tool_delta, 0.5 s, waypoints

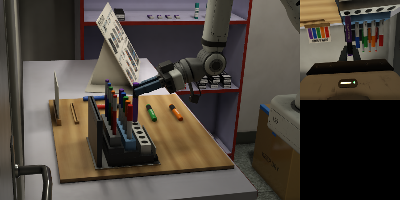R -13 460 1284, -91 34 -22, 24 0 -97, 15. Base. Camera 630, 2 36 93, 100 -4 0

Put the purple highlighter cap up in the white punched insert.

R510500503500500500485 B500500500
